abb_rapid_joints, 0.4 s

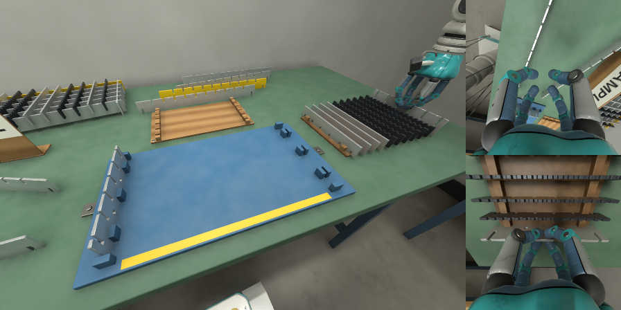R joints 31 86 -54 70 -80 67 -143, 371 -654 48, -1 3 -100, 66 -75 -3, 9, tips 0 -11 123, 12 0 123, 0 12 123, -12 0 123. L joints 84 87 -93 119 -85 70 115, 382 371 165, 0 0 -100, 39 92 0, 27, tips 0 20 123, 20 0 123, 0 -20 123, -20 0 123. Torso joints 533. Base. Head -22 44. Camera 152 -31 270, 66 -27 -69, -38 -92 0
T_ROB_R: MoveAbsJ [31.3,85.9,-54.2,69.7,-80.2,67.2,-142.9], vmax, fine, tool0;
T_ROB_R: g_MoveTo 9.2;
T_ROB_R: Set_thumb [0.0,-10.9,123.3];
T_ROB_R: Set_index [11.6,0.0,123.2];
T_ROB_R: Set_middle [0.0,11.8,123.4];
T_ROB_R: Set_ring [-12.1,0.0,123.1];
T_ROB_L: MoveAbsJ [83.5,86.9,-92.8,119.5,-85.1,70.1,114.6], vmax, fine, tool0;
T_ROB_L: g_MoveTo 26.6;
T_ROB_L: Set_thumb [0.0,20.1,123.2];
T_ROB_L: Set_index [19.9,0.0,123.2];
T_ROB_L: Set_middle [0.0,-19.9,123.0];
T_ROB_L: Set_ring [-19.8,0.0,123.0];
Set_torso [532.7];
Set_base [0.0,0.0,0.0];
Set_head [-22.4,44.0];

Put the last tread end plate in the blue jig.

T_ROB_R: MoveAbsJ [31.2,86.0,-54.2,69.8,-80.2,67.2,-142.8], vmax, fine, tool0;
T_ROB_R: g_MoveTo 0.0;
T_ROB_R: Set_thumb [0.0,1.0,116.8];
T_ROB_R: Set_index [-4.8,0.0,113.9];
T_ROB_R: Set_middle [0.0,-5.9,114.1];
T_ROB_R: Set_ring [4.1,0.0,113.9];
T_ROB_L: g_MoveTo 26.7;
T_ROB_L: Set_thumb [0.0,20.2,123.5];
T_ROB_L: Set_index [20.0,0.0,123.1];
T_ROB_L: Set_middle [0.0,-19.7,123.3];
T_ROB_L: Set_ring [-19.6,0.0,123.3];
Set_base [-0.1,0.0,0.0];
